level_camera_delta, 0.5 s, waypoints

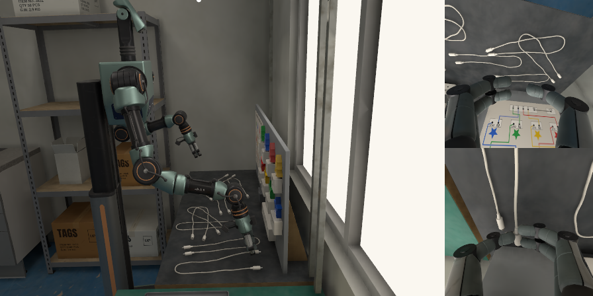R 88 697 1048, 26 96 -13, -1 14 99, 5, tips 0 -14 130, 12 7 130, -12 9 132. L -149 520 1712, 37 93 5, -13 0 99, 21, tips 0 20 129, 12 -19 131, -12 -19 131. Base. Camera 740, -1 27 96, 100 3 0

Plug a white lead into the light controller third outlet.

R500480540500500500495t500510494i500493496m500490494 L500499500500500500501t500500500i500500500m500500500 B500500500
